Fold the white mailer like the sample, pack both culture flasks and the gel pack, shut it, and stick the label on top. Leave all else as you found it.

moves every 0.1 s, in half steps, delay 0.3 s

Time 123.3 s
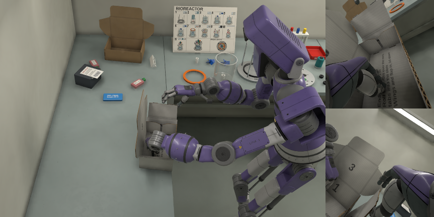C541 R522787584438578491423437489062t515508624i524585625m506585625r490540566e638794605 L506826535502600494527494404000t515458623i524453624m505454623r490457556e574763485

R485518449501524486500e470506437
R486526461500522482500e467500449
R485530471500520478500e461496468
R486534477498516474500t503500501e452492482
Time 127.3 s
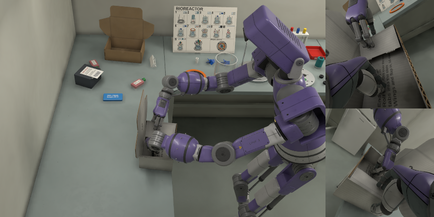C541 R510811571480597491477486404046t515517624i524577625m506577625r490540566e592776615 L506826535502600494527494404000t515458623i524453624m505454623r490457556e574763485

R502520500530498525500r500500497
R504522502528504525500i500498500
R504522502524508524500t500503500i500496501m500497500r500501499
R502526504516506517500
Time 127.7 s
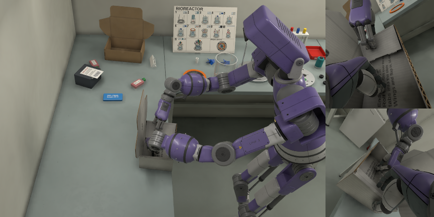C541 R509814571467594505483499401036t515523624i523574625m506574625r490540564e594777616 L506826535502600494527494404000t515458623i524453624m505454623r490457556e574763485

R501530508t500503500i500496500m500497500
R499526508t500504499i500496499m500497499
R499518506498500500500i500495499m500497499
hold
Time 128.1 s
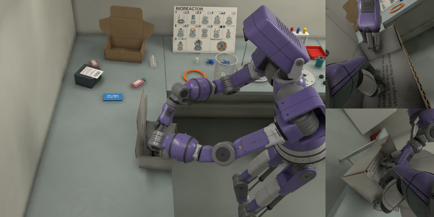C541 R510817572454587519479510403031t515526624i523572625m506572625r490541563e600780617 L506826535502600494527494404000t515457623i524453624m505454623r490457556e574763485

Rt500501500m500498500
hold
hold
Rm500499500
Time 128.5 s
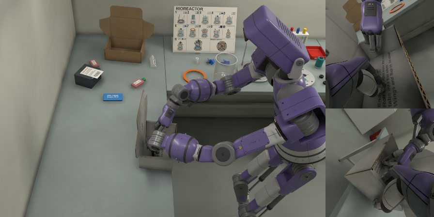C541 R510819572453587517479508403025t516530623i523570625m506569624r490541562e601781618 L506826535502600494527494404000t515457623i524453624m505454623r490457556e574763485

R498508504500500498500
R499510506492496501500
R499508510484492501500
R499506512480488502500t500501500i500497500m500498500r500499501
R499506514478486502500
R499504512474486502500t500502500i500496500
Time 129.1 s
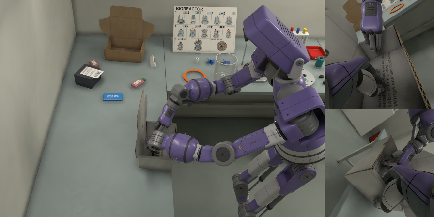C541 R510819572452587512482504402024t516530623i523569625m506568624r490542562e601781618 L506826535502600494527494404000t515457623i524453624m505454623r490457556e574763485

R499504512472486503500t500503500i500494499m500497499r500499500
R499504512470486503500t500504499m500496499
R499504510470486505500t500505499i500493499m500495499
R497500508474486504500t500506499i500493499m500495499r500500499
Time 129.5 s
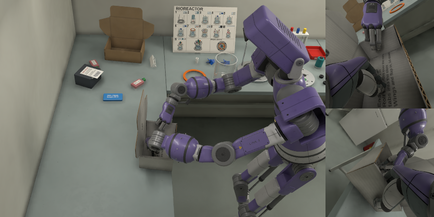C541 R510819573450586493492487401023t516531623i523569626m506568625r490541562e603780621 L506826535502600494527494404000t515457623i524453624m505454623r490457556e574763485

R497498506482490502500t500507498i499492498m500494498
R496496502490494501500t501508498i499490498m500493498
R498496502498500500500t501509497i499490497m499492497r500500499
R498500500512508497500t501510497i499489497
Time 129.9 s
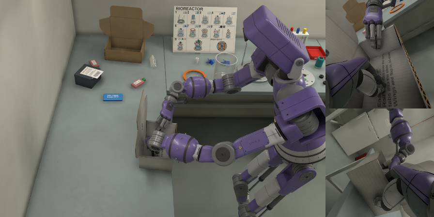C541 R510819574449581472503469405018t516534623i524568626m506566625r490541561e603781620 L506826535502600494527494404000t515458623i524453624m505454623r490457556e574763485

R498504498526514496500t500512496m499492497
R498506496534518495500t501513496i498489497m500491497r500501499
R498510496535520493500t501515495i498488497
R498518496535520493500e497502494
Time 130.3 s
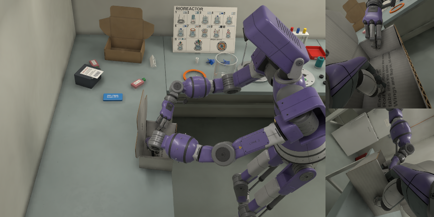C541 R510819573450583476500472404017t516534623i524566626m506565625r490541560e603781620 L506826535502600494527494404000t515457623i524453624m505454623r490457556e574763485

R498524498532518495500t502518494r500500499
R498528502524514496500t502520493i499489497m500492498
R497532506514508495500t503522492r500500499
R497532508508504495500i499488497m499490497
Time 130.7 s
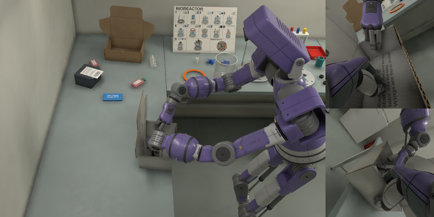C541 R510819572451587503487496401017t515532623i523565625m506563624r490542560e603780621 L506826535502600494527494404000t515457623i524453624m505454623r490457556e574763485

Rt503524491i499488497r500500499
hold
Rt504526489i498487496m500489496
R497528510
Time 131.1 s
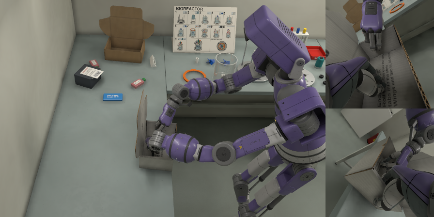C541 R510819572451587510482502402017t514531624i523564624m506563624r490542558e602780620 L507826535501600495527494404000t515457623i524453624m505454623r490457556e574763485

R497516506512502495500t504528489i499486496m500488496r500501499
R496504502514500495500t504529488i499485496m500487495
R496502504504496496500t504530487r500501499
R499500506492492499500
R499500510482488502500
R499500512474486504500
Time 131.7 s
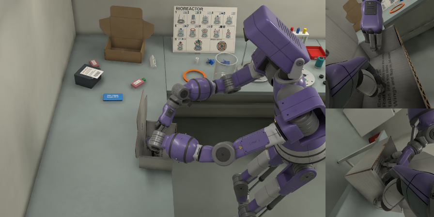C541 R510819572452587514482506402017t515531624i523563624m506563624r490543557e601780619 L506826535502600495527494404000t515457623i524453624m505454623r490457556e574763485

R499498512470484505500i498483494r500500499
R499498510468482503500
R499498510468482503500
R499496506468482505500t501524489i497482493m499486493
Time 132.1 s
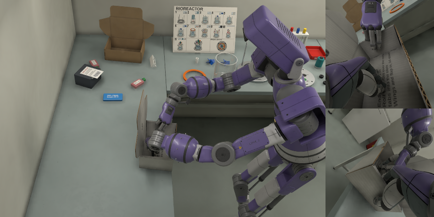C541 R510819573451587498491493401016t516533623i524565625m507563624r490543557e602779622 L506826535502600494527494404000t515457623i524453624m505454623r490457556e574763485

R498496502478488504500t501526489i497482493m499485493
R498496500488494501500
Ri498486495
R500496498498500500500t501526488i498490496m499491495
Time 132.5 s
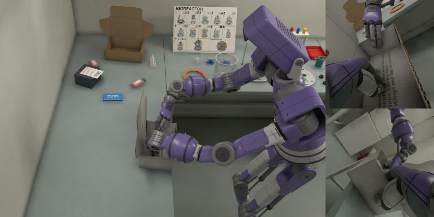C541 R510819574450582472504471405010t516536622i524561625m507561624r490543556e601780621 L506826535502600494527494404000t515457623i524453624m505454623r490457556e574763485

hold
hold
R500502496512506497500
R501506494526514496500
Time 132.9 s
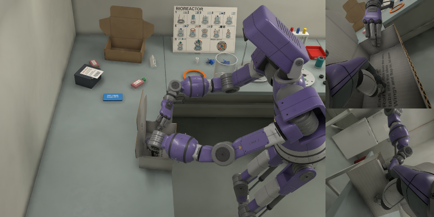C541 R510818574450581468506466406005t516537623i523556624m507557623r490543556e601780620 L506826535502600494527494404000t515458623i524453624m505454623r490457556e574763485

R501508492534518495500t501528488i499488496m499488495
R501512492534518495500
R501518490534518495500
R501524492532518495500
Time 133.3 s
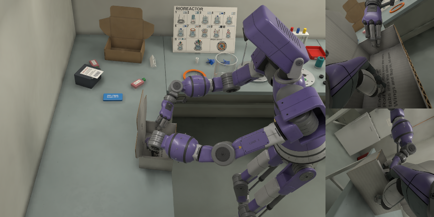C541 R510819574450584478501475403005t516537623i522557624m507557623r490543555e602779622 L506826535502600494527494404000t515457623i524453624m505454623r490457556e574763485

R500530496522512496500t503529486
R500534498514506495500
Rt505530486i498489496
R500532502
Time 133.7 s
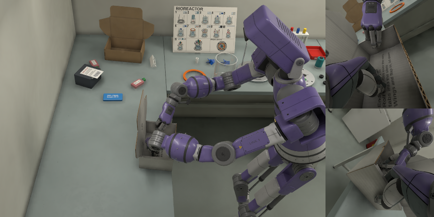C541 R510819573451587505487498401004t514536623i522555624m507555623r490543556e601778622 L506826535502600494527494404000t515457623i524453624m505454623r490457556e574763485

hold
R500532502
Rt505527488i499491496m499492497
R500538502t504522491i500494497m499495498
R498542502t503518493i500496498m499497499
Rt503516495i500497499m500498500
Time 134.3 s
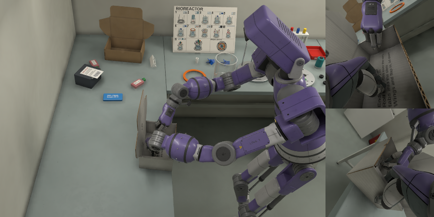C541 R510819573451587511485503401003t514536623i522554624m507555622r490543555e601779621 L506826535501600494527494404000t515457623i524453624m505454623r490457556e574763485

Rt503514496i500499500m500499501
Rt503513496
R500538502t503512496i500499500m499500500
Rt503511497
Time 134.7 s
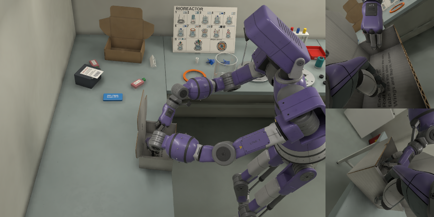C541 R510820573451586511485504401004t513535623i522554623m506555622r490543554e601779621 L506826535501600494527494404000t515457623i524453624m505454623r490457556e574763485

Ri501500500
R502534504t503513497i500499500m501499500 L502514496t502483493i498505497m500504497
R502518502507504493500t503519494i499496499m501497499 L502476496t501495498i500496501m501494501r500501502
R500500500515508493500t503520493 L502432496t500518502i501477503m501474504r500501505e496488460
R500498498512506495500t503520493i499494498m500495498 L498398496t500530502i501466501m502465503r500503507e490474457
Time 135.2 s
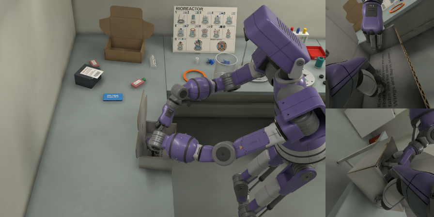C541 R510820573451586511485504401006t514534624i523554624m505555623r490543553e600779621 L506826535501600494527494404000t515457623i524453624m505454623r490457556e574763485

R496498498t503518493i499493497m499494497 L503394492502498500500t499534501i500474500m500473501r500502507e492472459
R482502498500496500500t502512496i500495498m499496498 L517414470506492501500i499482498m499483498r500501505
R461504492500492500500 L529434445511484505500m499492499
R452504484500490500500 L539456422513480505500
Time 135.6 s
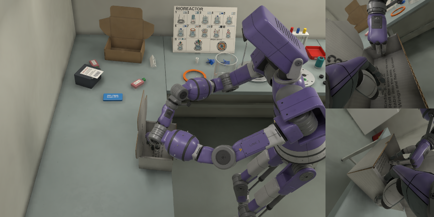C541 R509820573454587519482512402005t514536624i523556625m507556624r490543555e599779620 L506814534502600493527493404026t515472625i525432627m507431627r490459561e573761478

R450502483500490500500 L545460405517476506500
R451502487500490500500t503514495i499494498m500494498 L549464405517476506500
R455502488500492500500t503516494i498493497 L549466405517474506500
R473502492500494500500t503518494i498492497m500492497 L547466405517474506500
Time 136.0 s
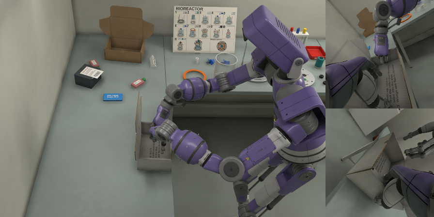C541 R502820571453587517486512402005t514536624i524556624m506557624r490543555e592776616 L512798524498600500537501407064t515492624i524414625m506414625r490460566e580762461

R492504497t502514496i499494498m499494498 L549464403517474508500
Rt501505499i500498500m500498500 L549464403517474508500
R502500502t500499500i500501500m500501500 L544468412517478506500
R500498502i500501500m500502500 L527480443510486503500
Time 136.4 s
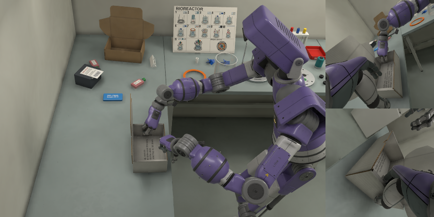C541 R493820568452587513493511401005t514536624i523555624m507556624r490543556e584772610 L522789504491599511553514416064t515493624i524414625m506414625r490460566e598763440

R500490500t500502499i500499499m500499499
R498468500t500501500i500499500m500499500 L500502500
R498442502t500499500i500502500m500502500
R505432506498504498500t501492499i500510500m500510500r500498502
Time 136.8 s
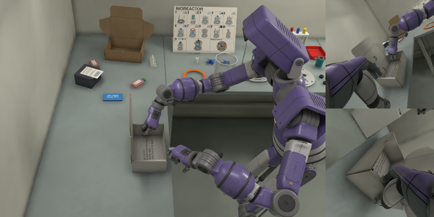C541 R494819568452587513493511401008t514534624i523557625m506558624r490543556e584772610 L530782487483596520564526428064t515493624i524414625m506414625r490460566e616758426

R513438511493508495500t501485499i500516500m500517500r500499506
R526450524487512491500t501482500i500519501m500519501r500499507
R537460533481518488500t500482501i500518501m500518501r500499506
R546466538478522484500t500487500i500514500m500512500r500499504
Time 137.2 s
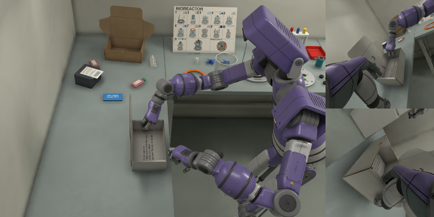C541 R494809569452587514492511401014t514532624i524560625m506561624r490543556e583770613 L530782487483597520564526428064t515493624i524414625m506414625r490460566e617758426

R548466540478522484500i500508500m500506500r500499503
R548466542476522484500
R546468542476524484500
R546468542476524482500
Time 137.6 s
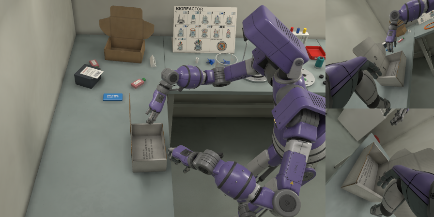C541 R501799575461592508480500402058t514510624i524583625m507584625r490541564e588770621 L530782487483597520564526428064t515493624i524414625m506414625r490460566e616758426

R548468542476522484500e543506530
R548466542476522484500
R548468542478522484500
R546468542478524484500
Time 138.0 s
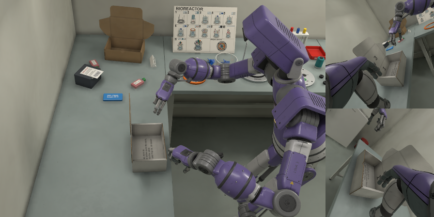C541 R512792583473596497463487408064t515507624i524586625m507586625r490540566e597771630 L530782487483597520564526428064t515493624i524414625m506414625r490460566e616758426

R544470538478522484500
R528482523485512489500
R511494509496504496500
R500502500
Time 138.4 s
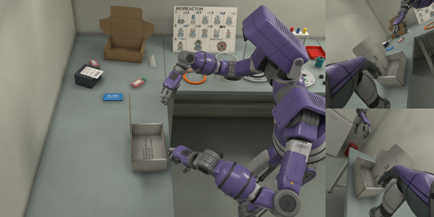C541 R523784592482597485446477419064t515507624i524586625m507586625r490540566e608771636 L530782487483597520564526428064t515493624i524414625m506414625r490460566e616758426

hold
hold
R500500500
R502500500 L502500500
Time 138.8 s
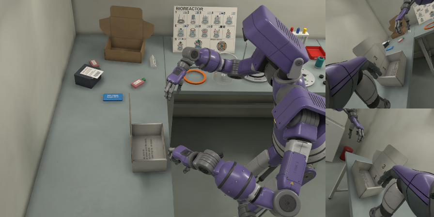C541 R527782595485597480440475424064t515507624i524586625m507586625r490540566e612771639 L530782487483597520564526428064t515493624i524414625m506414625r490460566e616758426

L502498500
R502500502
hold
hold
hold
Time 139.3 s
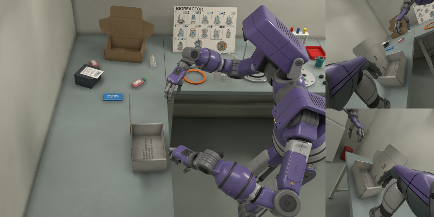C541 R527782595485597480440475424064t515507624i524586625m507586625r490540566e612771639 L531782487483597520564526428064t515493624i524414625m506414625r490460566e617758425

Ri500501500m500501500
Rt500495501i499506501m499504501r500499505
Rt500488501i498513501m499510501r499502526
Rt501484499i498513499m498515500r498529551
Rt501486498i498512497m498515499r498557548
Ri499506498m499510499r499557526
Rr500532505
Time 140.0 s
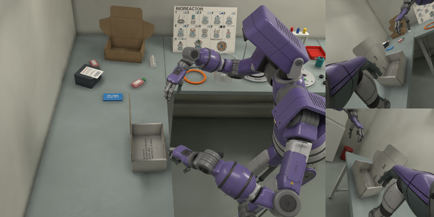C541 R527782595485597480440475424076t514501625i523594627m506591626r490538575e612771639 L531782487483597520564526428064t515493624i524414625m506414625r490460566e617758425

Rr500516498
Rr500509498
hold
Lt500502500i499497501m500499500r500500502
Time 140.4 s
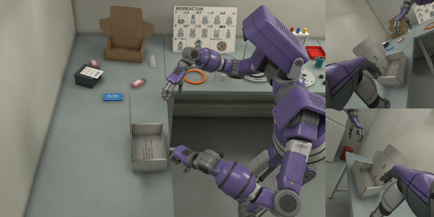C541 R527782595485597480440475424096t515488623i521604625m504606625r488598624e612771639 L531782487483597520564526428064t515493624i524414625m506414625r490460566e617758425

Lt500508501i498493502m499493501r500501516
Lt500515500i498486500m499486501r498487542
Lt500516499i498488499m498483500r497456552
Li499490498m498488499r497442536
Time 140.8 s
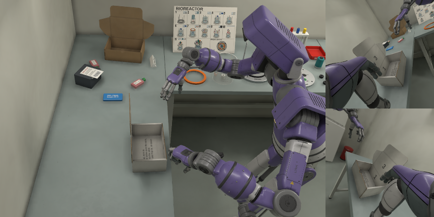C541 R527782595485597480440475424096t515487623i521605624m504606625r488607622e612771639 L531782487483597520564526428065t515493624i524412625m506413625r490460566e617758425

Lm499494499r500451512
Lr501474499
Lr500488498
hold
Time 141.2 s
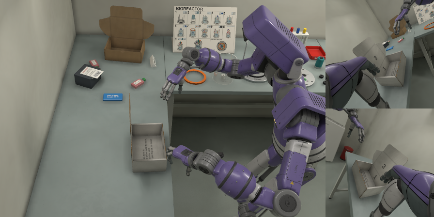C541 R527782595485597480440475424096t515487623i521605624m504606625r488607622e612771639 L531782487483597520564526428096t515510623i521397625m504396626r487421623e617758425

hold
Lr500499500
hold
hold
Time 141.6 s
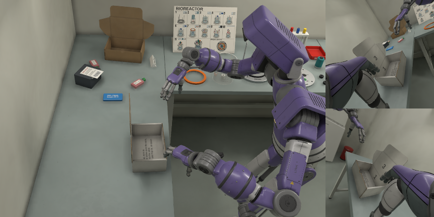C541 R527782595485597480440475424096t515487623i521605624m504606625r488607622e612771639 L531782487483597520564526428096t515512623i521396625m504394625r487393622e617758425

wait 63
R498508498502486504500t500509501i500496501m500495500r500496500 L499484464498504500500
R496514498503472508500t500515501i500490501m500490500r500490500 L497468426496510498500
R496516496505466510500t499515501i500489500m500488500r500488500 L495458408496512496500
R496516496505466510500t499508500i500492499m500488500r500489500 L493458408496512496500
R494514499505466510500t500506500i500492499m500494500r500490500 L494460410496510496500
R494516499505468508500t500508500i500498500m500499500r500494500 L494460412493510495500
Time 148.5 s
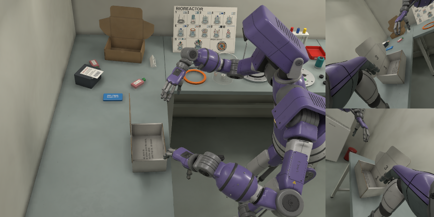C541 R526783595485597479448474418089t516496624i521599626m504601625r488602622e610770638 L531779479484597519562525426096t515512623i521396625m504394625r487393622e617754423

R496516498505468508500t500503500i500498500m500498500r499499500 L496458410493512495500
R496516498505468510500t500503500i500497500r499499500 L496462418496512496500
R494516499505466510500t500509500i500492500m500496500r500499500 L497478450
R494516501505466510500t500499500i500499500m499500500 L498492482
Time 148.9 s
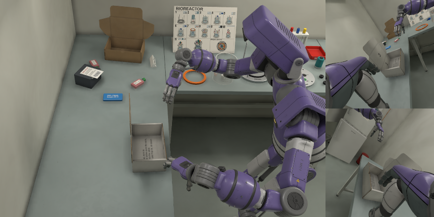C541 R525787594483596479472475407068t515507624i521589625m504591625r488588622e605769637 L529770460488598517556520420096t515512623i521396625m504394625r487393622e616747420

R496514500505466510500t500496500i500501500m500498500
R496514498505470508500
R496508498504482504500
R498502500502494502500
